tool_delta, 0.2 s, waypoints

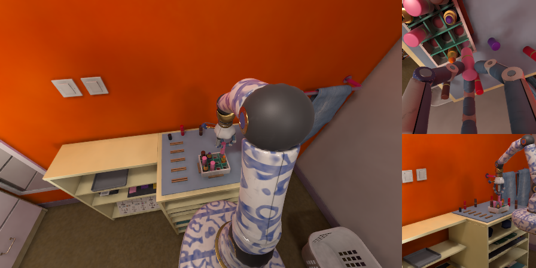R 111 563 462, 8 99 8, 68 -11 73, 17, tips 0 -16 146, 15 9 146, -14 9 146. Base. Camera 1551, 0 73 68, 100 0 0

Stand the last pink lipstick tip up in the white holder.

R500496530500500500485t500511495i486492493m514492492 B500500500
